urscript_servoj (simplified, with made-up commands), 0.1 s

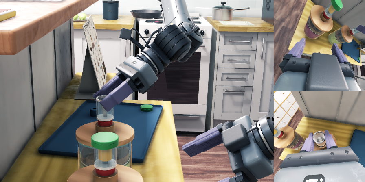R joints 45 25 -111 106 42 -57 -129, 417 42 229, 74 35 -58, 43 -90 0, 38. L joints -60 40 -11 121 15 -4 52, 234 281 183, 79 -22 -57, 5 -91 41, 94. Torso joints 651. Base. Camera 320 908 516, 3 -96 -29, -100 -3 1
right: servoj([0.7789, 0.4309, -1.9354, 1.8483, 0.7349, -0.9939, -2.2588])
right: rq_move(152)
left: servoj([-1.0414, 0.7018, -0.1987, 2.1089, 0.2661, -0.0644, 0.9002])
left: rq_move(0)
set_torso([0.651])
set_base([0.000, 0.000, 0.0000])

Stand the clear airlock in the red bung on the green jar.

right: servoj([0.7791, 0.4315, -1.9350, 1.8487, 0.7339, -0.9945, -2.2585])
right: rq_move(111)
